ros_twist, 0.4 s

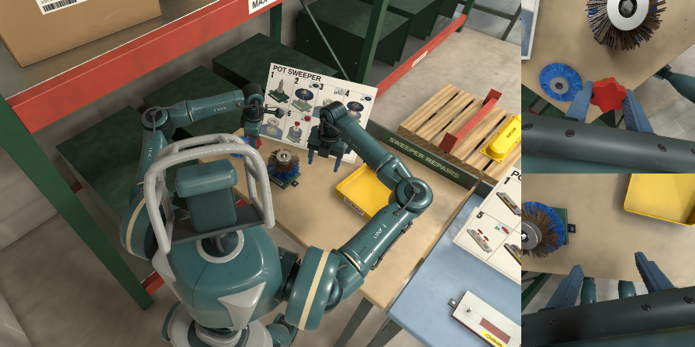R 489 -111 203, -1 0 -100, 0 -100 0, 74. L 523 148 165, 0 0 -100, -98 -22 0, 42. Base. Camera -258 -232 1064, 57 26 -78, 40 -92 -2

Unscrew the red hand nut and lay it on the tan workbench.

right_twist: {linear: {x: 0.072, y: 0.199, z: -0.029}, angular: {x: 0.00, y: 0.00, z: 0.00}}
right_gripper: {position: 0.074}
left_twist: {linear: {x: -0.036, y: 0.171, z: -0.118}, angular: {x: 0.00, y: -0.01, z: 0.23}}
left_gripper: {position: 0.031}
cmd_vel: {linear: {x: 0.000, y: 0.000}, angular: {z: 0.000}}
